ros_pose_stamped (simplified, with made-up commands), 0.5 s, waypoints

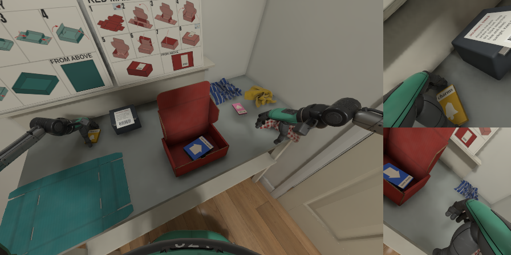R 458 -286 934, 4 3 -100, 86 50 5, 70, tips 16 4 124, 21 89 125, 4 89 125, -12 90 122, -28 92 108. L 544 472 812, 4 -4 -100, -98 -17 -3, 96, tips 15 11 123, 21 -103 125, 4 -107 125, -13 -105 122, -27 -102 104. Base. Head 0 45. Camera 107 -1 1362, 66 0 -75, 0 -100 0
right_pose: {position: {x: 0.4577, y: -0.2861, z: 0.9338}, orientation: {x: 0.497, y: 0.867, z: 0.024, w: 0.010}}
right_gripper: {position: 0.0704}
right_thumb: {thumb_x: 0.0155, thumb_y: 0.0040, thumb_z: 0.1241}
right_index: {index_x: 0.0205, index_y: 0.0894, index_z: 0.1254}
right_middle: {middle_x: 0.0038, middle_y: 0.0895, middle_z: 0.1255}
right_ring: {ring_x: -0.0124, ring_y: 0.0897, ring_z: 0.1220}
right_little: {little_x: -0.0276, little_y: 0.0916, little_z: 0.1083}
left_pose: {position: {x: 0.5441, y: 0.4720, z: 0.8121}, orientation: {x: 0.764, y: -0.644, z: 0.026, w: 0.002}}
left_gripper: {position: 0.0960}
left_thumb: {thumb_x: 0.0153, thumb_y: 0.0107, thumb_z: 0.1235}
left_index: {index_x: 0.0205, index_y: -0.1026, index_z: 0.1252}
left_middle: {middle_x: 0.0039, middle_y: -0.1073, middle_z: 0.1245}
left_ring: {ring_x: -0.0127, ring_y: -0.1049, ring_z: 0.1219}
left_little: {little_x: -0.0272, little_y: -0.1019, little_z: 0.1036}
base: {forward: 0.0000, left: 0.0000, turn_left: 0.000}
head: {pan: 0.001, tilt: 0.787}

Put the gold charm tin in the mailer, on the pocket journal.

right_pose: {position: {x: 0.4585, y: -0.2856, z: 0.9335}, orientation: {x: 0.497, y: 0.867, z: 0.024, w: 0.010}}
right_gripper: {position: 0.0703}
right_thumb: {thumb_x: 0.0156, thumb_y: 0.0040, thumb_z: 0.1238}
right_index: {index_x: 0.0205, index_y: 0.0892, index_z: 0.1254}
right_middle: {middle_x: 0.0039, middle_y: 0.0898, middle_z: 0.1248}
right_ring: {ring_x: -0.0124, ring_y: 0.0899, ring_z: 0.1220}
right_little: {little_x: -0.0276, little_y: 0.0917, little_z: 0.1080}
left_pose: {position: {x: 0.5435, y: 0.4728, z: 0.8093}, orientation: {x: 0.765, y: -0.644, z: 0.025, w: 0.003}}
left_gripper: {position: 0.0684}
left_thumb: {thumb_x: 0.0153, thumb_y: -0.0089, thumb_z: 0.1279}
left_index: {index_x: 0.0205, index_y: -0.0933, index_z: 0.1275}
left_middle: {middle_x: 0.0039, middle_y: -0.0984, middle_z: 0.1258}
left_ring: {ring_x: -0.0127, ring_y: -0.0974, ring_z: 0.1220}
left_little: {little_x: -0.0278, little_y: -0.0978, little_z: 0.1057}
base: {forward: 0.0000, left: 0.0001, turn_left: 0.000}
